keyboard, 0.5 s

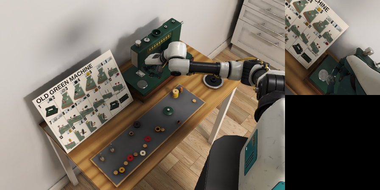R 48 1033 906, 0 100 0, -83 0 56, 12, tips 18 28 107, 18 65 108, 6 44 64, -10 42 57, -22 41 52. Base. Camera 1222, 0 80 61, 100 0 0

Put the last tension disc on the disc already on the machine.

> a1 r87 w75 x12
